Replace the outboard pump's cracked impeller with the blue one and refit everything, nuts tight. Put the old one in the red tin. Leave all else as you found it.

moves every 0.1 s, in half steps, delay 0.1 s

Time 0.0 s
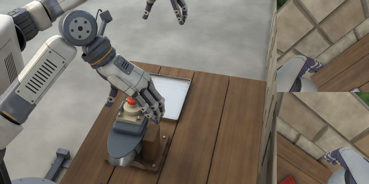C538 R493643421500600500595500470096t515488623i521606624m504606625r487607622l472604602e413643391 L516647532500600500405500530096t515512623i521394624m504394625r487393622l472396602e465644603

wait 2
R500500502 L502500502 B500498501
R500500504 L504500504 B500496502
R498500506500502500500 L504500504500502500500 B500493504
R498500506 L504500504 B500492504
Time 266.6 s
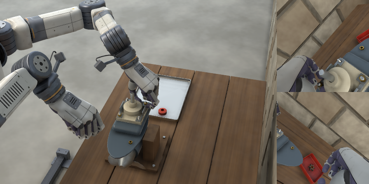C538 R460679437500600500595500469005t518532607i518562608m506543574r490540566l479539559e406631367 L500699487500600500418500557007t515469607i518438608m506456574r490460566l479461559e457667579

L507500520i500502499
L502498522t502498499i500499500
Li499498501
Lt499500500
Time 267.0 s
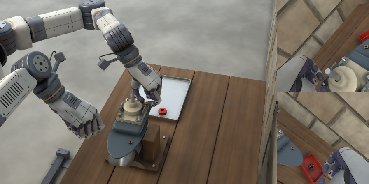C538 R460679438500600500595500469005t518532607i518562608m506543574r490540566l479539559e406631367 L501699490500600500418500557004t518467606i518439607m506456574r490460566l479461559e455668582

Li500499501
L500502500t499501500
hold
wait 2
L499500518
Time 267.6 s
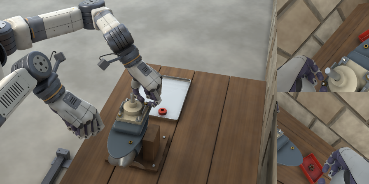C538 R460679438500600500595500469005t518532607i518562608m506543574r490540566l479539559e406631367 L501699490500600500418500557005t517467606i518439608m506456574r490460566l479461559e455668582

L494500530
L480498505
L474498470
L495502452500500502500i500501500
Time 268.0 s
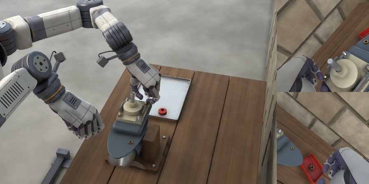C538 R461679438500600500595500469005t518532607i518562608m506543574r490540566l479539559e406631367 L499699493501600500417501556006t517468606i518437608m506456574r490460566l479461559e454668584

L514504447
L524502470e512496477
L532498522502504498500e491494517
L515500545498516498500t499496498
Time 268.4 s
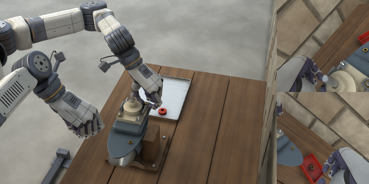C538 R460679437500600500595500469005t518532607i518562608m506543574r490540566l479539559e405631367 L502699488500600501418499557009t520471609i518439608m506456574r490460566l479461559e456667580

L495502546500528500500t495495497
L486500529500530500500t491498498
L473498494500526500500t497500500
L472496476t500501501
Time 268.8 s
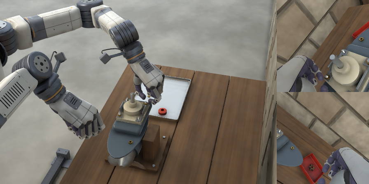C538 R461679438500600500595500469005t518532607i518562608m506543574r490540566l479539559e406631367 L501699495500600500430500571004t517466606i518438608m506456574r490460566l479461559e452669586

L471498464500506502500
L482500449
L497498436i500502499
L507496453i500499499
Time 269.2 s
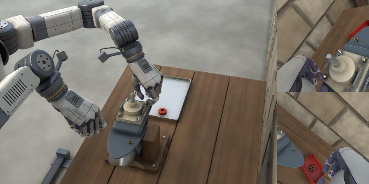C538 R461679439500600499595500470005t518532607i518562608m506543574r490540566l479539559e406631368 L501700493500600501430499572003t518467607i518443607m506456574r490460566l479461559e455669583

L510494469i499493500
L515494481i499489501
L518492493500500498500i498486502
L503492510500484500500i498484502
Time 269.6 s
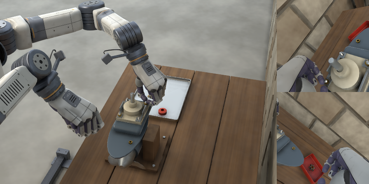C538 R460679438500600500595499469005t518532607i518562608m506543574r490540566l479539559e405631367 L503700491500600500433500574000t518467607i520450606m506456574r490460566l479461559e454670583

L483492521502468500500i498482502
L480494507502466500500i498484501
L483496487502474502500i498491500e509484487
L480500475502486502500i500502500
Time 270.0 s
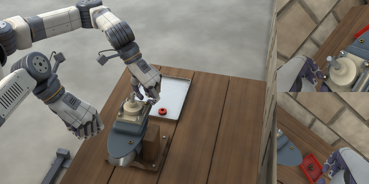C538 R460679437500600500595500469005t518532607i518562608m506543574r490540566l479539559e405631367 L500699493501600499420501560008t518467607i517431608m506456574r490460566l479461559e453668585

L484498473i501507500
L508500471i501508500
L532500472i500506500
L533500488t501498499i500504500
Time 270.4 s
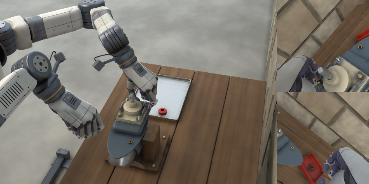C538 R460679438500600500595500469005t518532607i518562608m506543574r490540566l479539559e406631367 L499699488500600500418500557007t516469607i518437608m506456574r490460566l479461559e457667579

L525500510t502498498i500502500
L522500527i500500499
L522502532500502500500t497495498i500499500
L507502540500514500500t495495497
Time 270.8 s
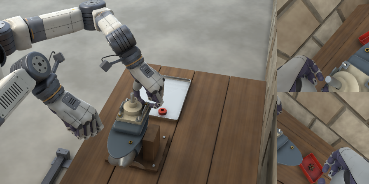C538 R460679437500600500595500469005t518532607i518562608m506543574r490540566l479539559e405631367 L503699488500600500418500558008t525471607i518439608m506456574r490460566l479461559e456668580

L491502543500528500500t490494497
L477504518498530500500t495497499
L473500492500524500500t499501501
L472498476
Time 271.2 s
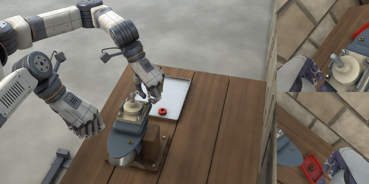C538 R461679438500600500595500469005t518532607i518562608m506543574r490540566l479539559e406631367 L501699494500600500430500571003t516465605i518439608m506456574r490460566l479461559e453669586

L476502470500506502500
L487502453
L502502442e525494458
L507500451
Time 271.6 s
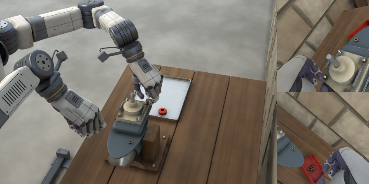C538 R461679440500600499595500470005t518532607i518562608m506543574r490540566l479539559e406631368 L502699493500600500431500572002t517467606i519444606m506456574r490460566l479461559e455668583

L506496470i499493502
L525500506i500499500
L528504520500496498500t502496496
L506504530500482500500t499495496
